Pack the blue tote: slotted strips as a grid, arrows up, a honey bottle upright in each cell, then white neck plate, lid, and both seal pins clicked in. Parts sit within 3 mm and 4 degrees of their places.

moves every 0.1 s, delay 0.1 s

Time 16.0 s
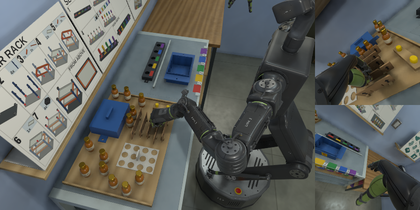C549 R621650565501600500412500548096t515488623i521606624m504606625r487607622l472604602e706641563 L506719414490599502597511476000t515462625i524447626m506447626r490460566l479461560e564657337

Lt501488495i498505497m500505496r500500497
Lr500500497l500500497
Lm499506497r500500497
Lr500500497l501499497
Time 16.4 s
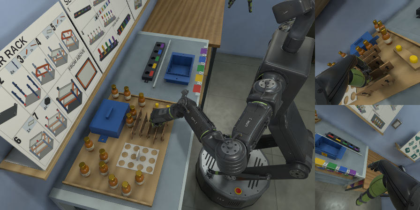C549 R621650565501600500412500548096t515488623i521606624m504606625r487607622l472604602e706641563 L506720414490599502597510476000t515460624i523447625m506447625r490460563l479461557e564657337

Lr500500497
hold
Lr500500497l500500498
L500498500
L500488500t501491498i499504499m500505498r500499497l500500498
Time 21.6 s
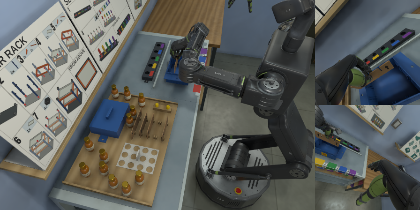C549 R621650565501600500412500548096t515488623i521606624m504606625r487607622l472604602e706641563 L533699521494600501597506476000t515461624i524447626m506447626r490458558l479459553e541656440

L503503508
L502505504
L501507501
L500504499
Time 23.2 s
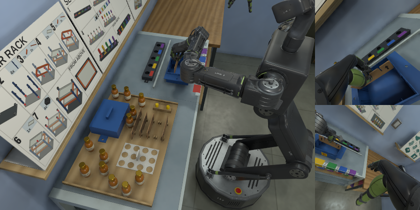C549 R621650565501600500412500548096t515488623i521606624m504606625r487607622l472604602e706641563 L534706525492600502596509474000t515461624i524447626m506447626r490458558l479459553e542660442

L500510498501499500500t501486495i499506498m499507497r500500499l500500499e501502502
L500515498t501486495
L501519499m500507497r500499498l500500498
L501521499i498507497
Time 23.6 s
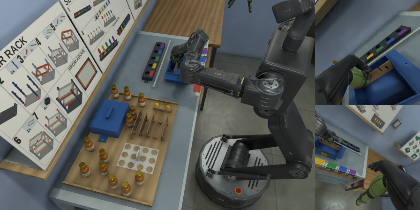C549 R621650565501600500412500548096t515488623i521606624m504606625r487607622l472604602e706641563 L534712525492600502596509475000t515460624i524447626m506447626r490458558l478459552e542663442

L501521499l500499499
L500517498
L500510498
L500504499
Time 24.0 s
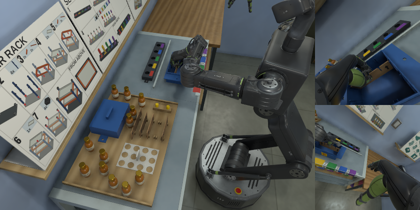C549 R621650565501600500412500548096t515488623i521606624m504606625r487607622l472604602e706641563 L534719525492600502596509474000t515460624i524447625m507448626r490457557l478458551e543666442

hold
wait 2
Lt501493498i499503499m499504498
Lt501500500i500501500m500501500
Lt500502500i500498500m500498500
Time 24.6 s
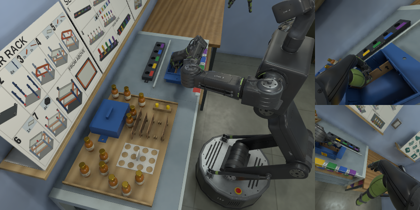C549 R621650565501600500412500548096t515488623i521606624m504606625r487607622l472604602e706641563 L534720525492600502596509474000t515461624i524447625m506448626r490457557l478458551e543667442

Lt500504500i500496500m500496500
Lt500506500i501492500m500491500r500501502l500501501
Lt500506500i500494500m500493500r500502503l501502505
Lt500502500m500496500r500503505l500501503
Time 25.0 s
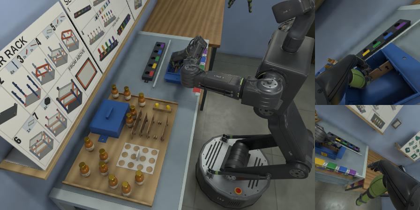C549 R621650565501600500412500548096t515488623i521606624m504606625r487607622l472604602e706641563 L534720525492600502596509474009t515466624i524441626m506442626r490458557l478459552e543667442

Lr500501506l501502505
L500493498m500499500l501501504
L500481498r500500504l501501504
L500469498t500501500i500499500m500499500
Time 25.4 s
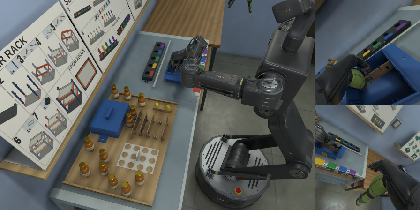C549 R621650565501600500412500548096t515488623i521606624m504606625r487607622l472604602e706641563 L534718525492600502596509474012t515467624i524439625m506439625r490459564l479461558e543667442

L500462497e497477500
L496459490r500500501l500500501
L490460478500500501500
L483468465
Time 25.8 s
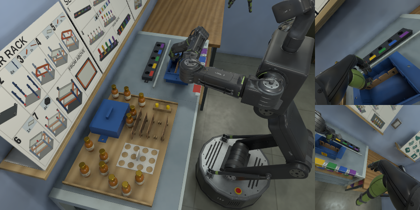C549 R621650565501600500412500548096t515488623i521606624m504606625r487607622l472604602e706641563 L532701520491600502596509475014t515468624i524439625m506439626r490460566l479461560e539657437

L479480457
L478491453e484495455
L477497451e486497452
L477499451e490500451
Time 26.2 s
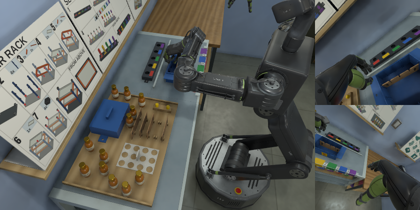C549 R621650565501600500412500548096t515488623i521606624m504606625r487607622l472604602e706641563 L524695504491600503596510475014t515468624i524438625m506439626r490460566l479461560e534654423

L477500451500499500500e493501450
L477500452e497501450
L477500451e500501450
L477500451e504501450
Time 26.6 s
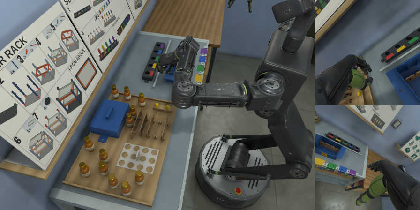C549 R621650565501600500412500548096t515488623i521606624m504606625r487607622l472604602e706641563 L514696483491600503596510475014t515468624i524438625m506439626r490460566l479461560e531655401

L476500451500500501500e507500450
L476499451
L477499451
L477500451
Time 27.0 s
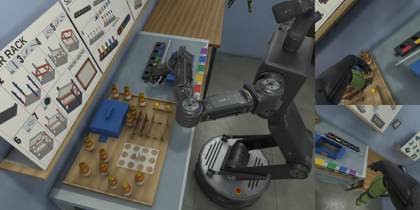C549 R621650565501600500412500548096t515488623i521606624m504606625r487607622l472604602e706641563 L503696459490599503596510475014t515468624i524438625m506439626r490460566l479461560e536655374

L477500451500499500500
L477500451
L477500451e521496463
L476500451
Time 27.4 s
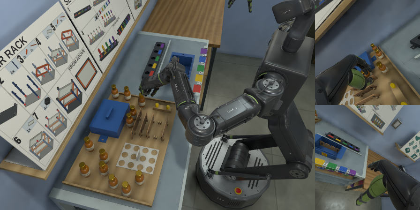C549 R621650565501600500412500548096t515488623i521606624m504606625r487607622l472604602e706641563 L494697441491600503597510476014t515468624i524438625m506439626r490460566l479461560e542656361

L476499452500500501500
L477500452
L477501452
L478505455
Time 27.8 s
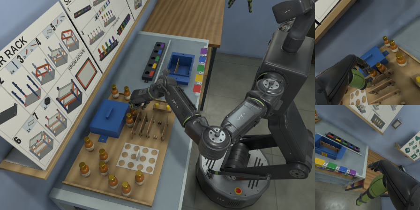C549 R621650565501600500412500548096t515488623i521606624m504606625r487607622l472604602e706641563 L484697420490599503596510476014t515468624i524438625m506439626r490460566l479461560e552655348

L481510460
L487514472500499501500
L494516488
L499513498
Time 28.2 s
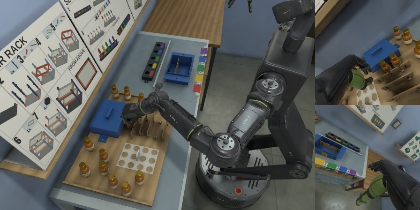C549 R621649564501600500412500548096t515488623i521606624m504606625r487607622l472604602e706641563 L477703405490599503597511477014t515468624i524438625m506439626r490460566l479461560e558656342

L500507501500500500500
L500502500
hold
hold
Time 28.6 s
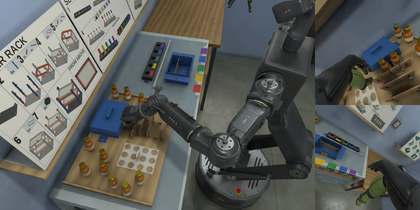C549 R621650565501600500412500548096t515488623i521606624m504606625r487607622l472604602e706641563 L477705405490599503597511476014t515468624i524438625m506439626r490460566l479461560e558656342

L501499500
hold
L500505501
L500514503
L500521503
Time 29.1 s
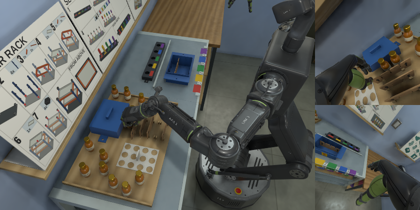C549 R621650565501600500412500548096t515488623i521606624m504606625r487607622l472604602e706641563 L477707406490599503597511477014t515468624i524438625m506439626r490460566l479461560e558656342

L500523501
L501522500
L501520500
L501514500
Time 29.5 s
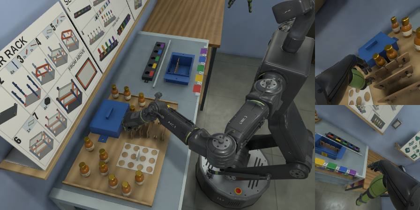C549 R621650565501600500412500548096t515488623i521606624m504606625r487607622l472604602e706641563 L477718406490599503597511476014t515468624i524438625m506439626r490460566l479461560e557659343

L500506500
hold
L500499500
Lt500495500i500505500m500505500
hold
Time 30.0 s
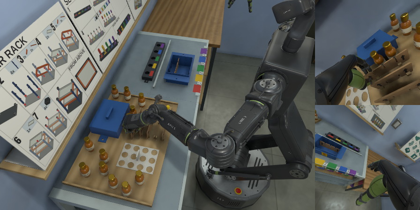C549 R621650565501600500412500548096t515488623i521606624m504606625r487607622l472604602e706641563 L477719406490599503597511476014t515468624i524439625m506439626r490460566l479461560e556659343

Lt500495500i500506500m500506500
Lt500496500i500506500m500506500
Lt500496500i500506500m500506500
Lt500496500
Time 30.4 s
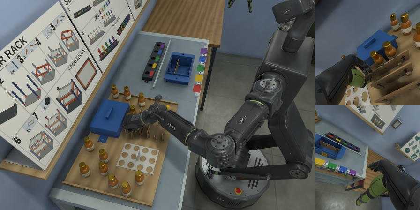C549 R621650565501600500412500548096t515488623i521606624m504606625r487607622l472604602e706641563 L477719406490599503597511476002t515463624i524445626m506445626r490460566l479461560e557659343

Lt500498499i499502499m500502499
Lt500493497i498503498m500504497r500500498l500500499
L501500500t501489495i498505497m499505496r500500497l501500497
Lt501488496m499506497
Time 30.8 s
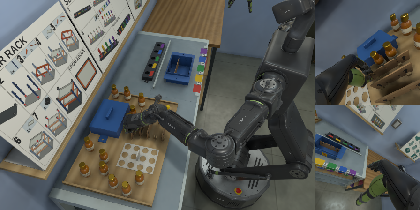C549 R621650565501600500412500548096t515488623i521606624m504606625r487607622l472604602e706641563 L477719406490599503597511476000t515462624i524447626m507447626r490460566l479461560e556659343

Li499506498m499506497r500500497
Lt501490497r500500497l501500497
hold
L501498501r500500497
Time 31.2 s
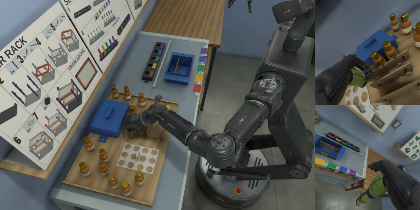C549 R621650565501600500412500548096t515488623i521606624m504606625r487607622l472604602e706641563 L477720406490599503597511476000t515461624i524447625m506447625r490460562l479461556e556659343

Lr500500497l500500498
hold
hold
L500487501r500499498l500499498
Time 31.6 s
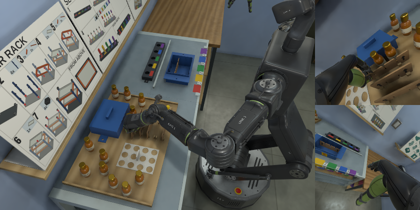C549 R621650565501600500412500548096t515488623i521606624m504606625r487607622l472604602e706641563 L477719407490599503597511477000t515461624i524447626m506447625r490460559l479461553e556659343

L500473500
L500460499500500499500
L502453501t501491497i499505498r499499499l500499499
L506451508e496490502
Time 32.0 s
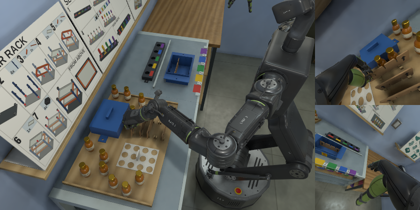C549 R621650565501600500412500548096t515488623i521606624m504606625r487607622l472604602e706641563 L477710407490599503597511477000t515461624i524447625m506447625r491459557l479460552e557657343

L511455517499500499500r499498499e492490506
L518468530m500505498l500499500e489493511
L525483540500500499500e487495516
L528492544500500499500
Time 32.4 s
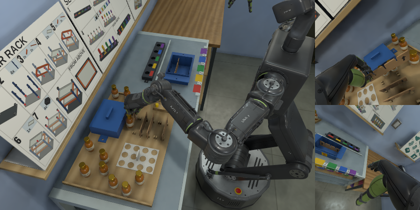C549 R621649565501600500412500548096t515488623i521606624m504606625r487607622l472604602e706641563 L481692414491600502597509476000t515461624i524448625m506447625r490458556l478459551e555654345

L529497544
L530499544500500499500
L530500545500500498500
L530500545e479496535
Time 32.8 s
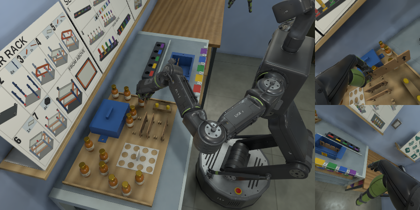C549 R621650565501600500412500548096t515488623i521606624m504606625r487607622l472604602e706641563 L495690435492600502597508477000t515461624i524448625m507447626r490457556l478458551e545653357

L530499545e479496538
L529499544500500499500e480497541
L529499544e482497545
L529499544500500499500e484496547
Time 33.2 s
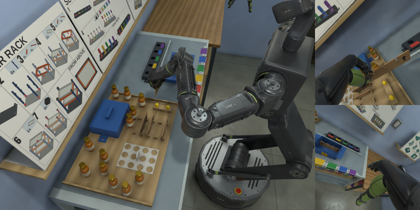C549 R621650565501600500412501548096t515488623i521606624m504606625r487607622l472604602e706641563 L506690453493600502597507477000t515461624i524448625m507447626r490457556l478458551e538652369

L530499544500500499500e487496550
L530499544500500499500e490496551
L530499544500500499500e494496554
L529499544500500499500e497498553
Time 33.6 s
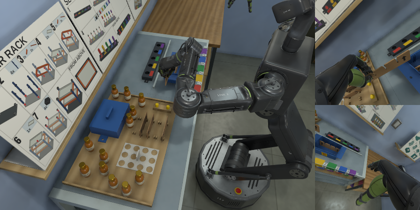C549 R621650565501600500412501548096t515488623i521606624m504606625r487607622l472604602e706641563 L520690475494600502597506477000t515461624i524448625m507447626r490457556l478458551e531650396

L530499543500500499500e501498553
L530500543500500499500e505497553
L529501543
L528505541500500499500
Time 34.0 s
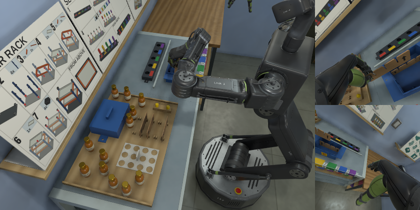C549 R621650565501600500412501548096t515488623i521606624m504606625r487607622l472604602e706641563 L531690492495600501597505477000t515461624i524448625m507447626r490457556l478458551e532649413

L526511536
L516516522
L507517508
L502511501
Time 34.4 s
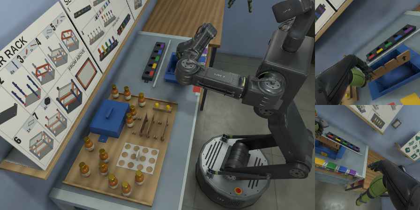C549 R621650565501600500412500548096t515488623i521606624m504606625r487607622l472604602e706641563 L541694508496600500597504477000t515461624i524448625m507447626r490457556l478458551e536652430

L500505499
hold
hold
hold
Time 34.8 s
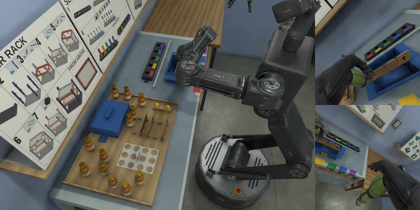C549 R621650565501600500412500548096t515488623i521606624m504606625r487607622l472604602e706641563 L541698508496600501597504477000t515461624i524448625m507447626r490457556l478458551e537654431

hold
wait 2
L501499498
L501499497
hold
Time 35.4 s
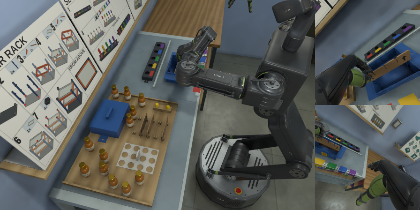C549 R621650565501600500412500548096t515488623i521606624m504606625r487607622l472604602e706641563 L541698508496600501597504477000t515461624i524448625m507447626r490457556l478458551e536654431

L500499498
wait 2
L500504498500499502500t502490497i498504499m499506497
L500509498500498503500e501501503
L500511498500499503500
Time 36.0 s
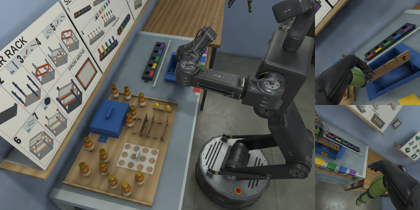C549 R621650565501600500412500548096t515488623i521606624m504606625r487607622l472604602e706641563 L541699508494600501597506478000t515461624i524447626m506447626r490457556l478458551e537654431

L500508499
L500505499
hold
hold
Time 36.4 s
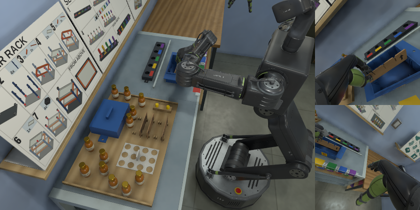C549 R621650565501600500412500548096t515488623i521606624m504606625r487607622l472604602e706641563 L541703508492600501597508479000t516461624i523447626m506448625r490457556l478458551e537655431

hold
L500499498502502500500
L501499498504505501500
L501499498504506501500
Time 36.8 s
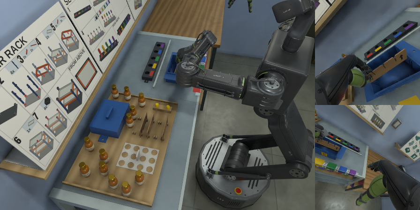C549 R621650565501600500412500548096t515488623i521606624m504606625r487607622l472604602e706641563 L540703508492600502597508478000t516461624i523447626m506448625r490457556l478458551e536655431

L501499498504505501500
L501499498502503501500
L501499499
Lt500491497i499506498m500505498
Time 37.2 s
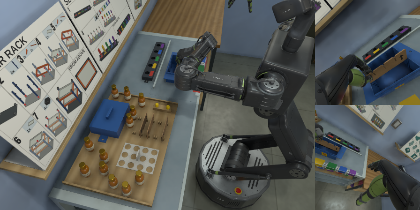C549 R621650565501600500412500548096t515488623i521606624m504606625r487607622l472604602e706641563 L541703508491599507595511471000t516461624i523447626m506448625r490457556l478458551e535656427

hold
hold
L500500498501501500500
L500501499501502501500
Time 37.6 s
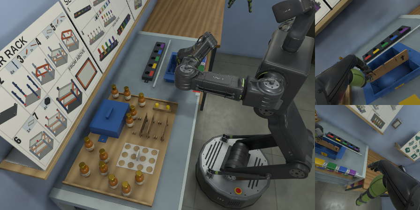C549 R621650565501600500412500548096t515488623i521606624m504606625r487607622l472604602e706641563 L541703508491599507595511471000t515461624i524447626m507447626r490457556l478458551e535656427

L500503499
L501504499
L501505499
L501505499
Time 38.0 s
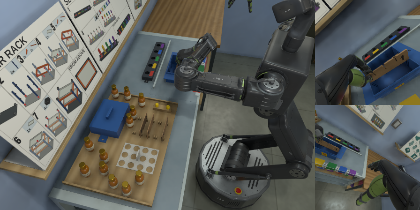C549 R621650565501600500412500548096t515488623i521606624m504606625r487607622l472604602e706641563 L540704508490599508595512469000t515461624i524447626m507448626r490457556l478458551e535657427

L501505499
hold
hold
L500499499t501492497i499504498
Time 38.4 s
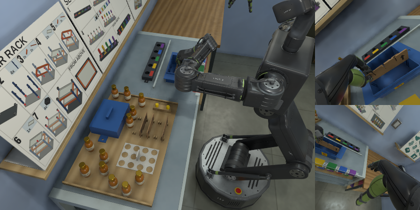C549 R621650565501600500412500548096t515488623i521606624m504606625r487607622l472604602e706641563 L541704508490599508594512470000t515461624i524447626m507448626r490457556l478458551e535658427

L500493499t501493498m499504498
L500489499t501493498i500503499
L500487499t501494498m499503498
L501491498m500503498r500500501l501500501
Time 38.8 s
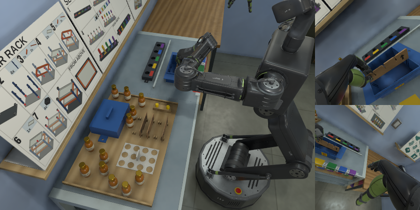C549 R621650565501600500412500548096t515488623i521606624m504606625r487607622l472604602e706641563 L541702508490599508594512469000t515461624i524447626m506448626r490457556l478458551e535656427

Lt500494498l501501501
Li499503499
Lr500500501l500501501
hold
